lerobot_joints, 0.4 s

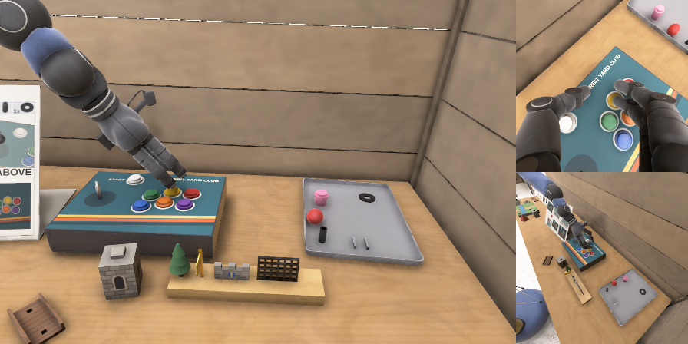R joints 92 -5 118 118 29 -17 -5, 459 -769 99, -6 -56 -83, -99 11 0, 39, tips 0 -32 177, 15 30 178, -15 30 178. Torso joints 796. Base. Camera -149 -472 443, 65 -60 -47, -67 -75 3
{"j1.pos": 92.3, "j2.pos": -5.0, "j3.pos": 118.3, "j4.pos": 118.1, "j5.pos": 29.1, "j6.pos": -16.5, "j7.pos": -5.4, "grip.pos": 26, "thumb_x.pos": 0.0, "thumb_y.pos": -31.7, "thumb_z.pos": 176.6, "index_x.pos": 15.2, "index_y.pos": 30.3, "index_z.pos": 177.9, "middle_x.pos": -15.2, "middle_y.pos": 30.1, "middle_z.pos": 177.9, "t1.pos": 795.6, "forward.pos": 0.0, "left.pos": 0.0, "turn_left.pos": 0.0}

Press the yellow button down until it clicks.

{"j1.pos": 91.8, "j2.pos": -5.0, "j3.pos": 118.7, "j4.pos": 117.6, "j5.pos": 28.9, "j6.pos": -16.8, "j7.pos": -4.9, "grip.pos": 26, "thumb_x.pos": 0.0, "thumb_y.pos": -31.6, "thumb_z.pos": 176.6, "index_x.pos": 15.2, "index_y.pos": 30.4, "index_z.pos": 177.8, "middle_x.pos": -15.2, "middle_y.pos": 30.9, "middle_z.pos": 178.6, "t1.pos": 795.5, "forward.pos": 0.0, "left.pos": 0.0, "turn_left.pos": 0.0}
